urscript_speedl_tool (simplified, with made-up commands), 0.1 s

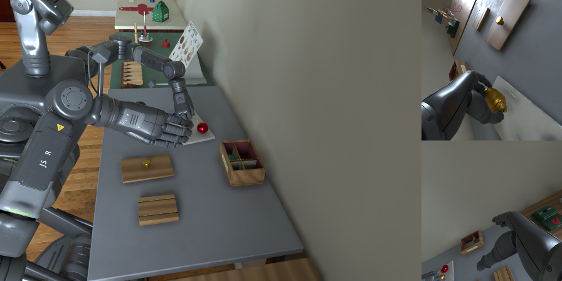R -76 384 608, 31 55 78, 92 4 -40, 96, tips 15 -12 123, 21 106 124, 4 106 125, -13 107 122, -28 104 102. L -57 711 1113, 27 94 22, -15 -19 97, 45, tips 15 -5 124, 15 -85 125, 6 -44 63, -9 -41 57, -21 -41 51. Base. Camera 782, 4 58 81, 100 -7 0

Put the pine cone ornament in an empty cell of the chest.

right: speedl(in_tool([0.000, 0.000, 0.000, 0.00, 0.00, 0.00]), a=5)
right: rq_move(0)
right: set_thumb([0.000, 0.000, 0.000])
right: set_index([0.000, 0.000, 0.000])
right: set_middle([0.000, 0.000, 0.000])
right: set_ring([0.000, 0.000, 0.000])
right: set_little([0.000, 0.000, 0.000])
left: speedl(in_tool([-0.088, -0.069, -0.038, -0.20, 0.32, -0.90]), a=5)
left: rq_move(175)
left: set_thumb([0.000, 0.000, 0.000])
left: set_index([0.000, 0.000, 0.000])
left: set_middle([0.000, -0.010, -0.006])
left: set_ring([-0.005, -0.009, -0.003])
left: set_little([-0.003, -0.009, -0.006])
set_base([0.000, 0.000, 0.00])
